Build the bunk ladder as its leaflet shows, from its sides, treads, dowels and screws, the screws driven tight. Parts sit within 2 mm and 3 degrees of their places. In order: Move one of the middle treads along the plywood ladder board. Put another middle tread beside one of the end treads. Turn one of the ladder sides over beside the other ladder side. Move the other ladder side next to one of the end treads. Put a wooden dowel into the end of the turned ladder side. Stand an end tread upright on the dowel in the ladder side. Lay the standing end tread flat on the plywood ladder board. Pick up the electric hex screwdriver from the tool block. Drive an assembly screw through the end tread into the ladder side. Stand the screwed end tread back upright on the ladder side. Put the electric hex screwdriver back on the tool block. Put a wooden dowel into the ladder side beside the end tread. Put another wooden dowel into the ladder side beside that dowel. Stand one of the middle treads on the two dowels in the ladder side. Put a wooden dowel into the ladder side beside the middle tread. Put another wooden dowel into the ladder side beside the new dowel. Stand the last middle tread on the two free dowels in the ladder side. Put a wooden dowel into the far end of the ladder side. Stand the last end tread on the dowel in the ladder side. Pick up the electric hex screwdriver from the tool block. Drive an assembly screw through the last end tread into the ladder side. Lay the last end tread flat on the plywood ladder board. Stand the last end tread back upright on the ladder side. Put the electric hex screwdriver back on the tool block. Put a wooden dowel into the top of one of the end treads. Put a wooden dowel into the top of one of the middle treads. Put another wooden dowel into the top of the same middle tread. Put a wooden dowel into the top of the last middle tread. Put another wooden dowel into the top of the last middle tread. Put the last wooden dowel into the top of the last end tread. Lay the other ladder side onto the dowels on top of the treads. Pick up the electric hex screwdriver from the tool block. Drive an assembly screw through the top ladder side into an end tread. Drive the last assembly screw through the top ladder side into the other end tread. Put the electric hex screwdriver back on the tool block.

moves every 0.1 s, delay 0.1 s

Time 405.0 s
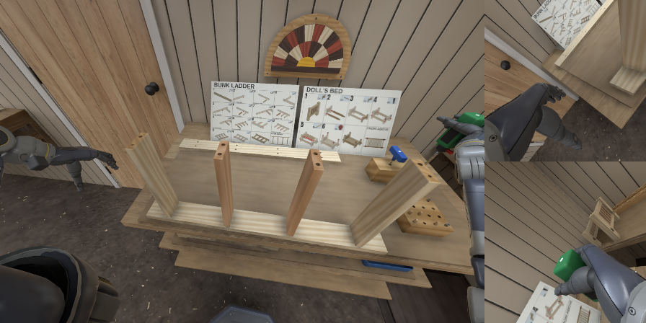C545 R667575368499500600600499501014t512518628i523551617m505542616r488547616l465586610e613609248 L384611343500600498453498412094t515508624i521399625m504399626r488398621l472399604e382593255 E510544

R492502449501504499500l498498500e487525465
R491502450501504498500i495489492e485523466
R491502450500504498500t499513500l499499499e483521467
R492502450500505498500t498510499i495489492e480519468
R492503453500504498500e479517470
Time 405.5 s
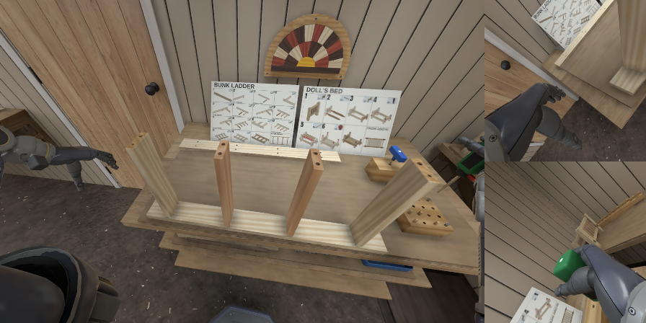C544 R663577341508499600600496492015t511516628i524550615m505542616r488548617l463583609e604622230 L384611344500600498453498412094t515508624i521399625m504399626r488398621l472399604e383593256 E510544

R493502457500503499500t498508500e479514473
R495502469500502499500t498506500i495490492e485510481
R497501481500502499500t499506500e491505488
R498500491i495491492
Rt499508500
